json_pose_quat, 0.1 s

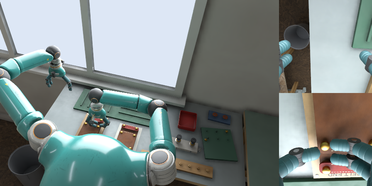R 388 131 40, 0 0 -100, -1 100 0, 13, tips 0 -16 130, 12 14 131, -12 14 130. L 527 405 130, 0 1 -100, -1 -100 -1, 106, tips 0 62 145, 12 -61 147, -12 -61 147. Base. Camera -392 -209 1158, 69 12 -71, 23 -97 7
{"right": {"position": [0.388, 0.131, 0.040], "rotation": [0.001, 0.003, -1.000, 0.001], "gripper": 0.013, "thumb": [0.000, -0.016, 0.130], "index": [0.012, 0.014, 0.131], "middle": [-0.012, 0.014, 0.130]}, "left": {"position": [0.527, 0.405, 0.130], "rotation": [0.005, -1.000, 0.005, -0.002], "gripper": 0.106, "thumb": [0.000, 0.062, 0.145], "index": [0.012, -0.061, 0.147], "middle": [-0.012, -0.061, 0.147]}, "base": [0.000, 0.000, 0.000]}

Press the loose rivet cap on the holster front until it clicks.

{"right": {"position": [0.387, 0.133, 0.043], "middle": [-0.012, 0.014, 0.131]}}
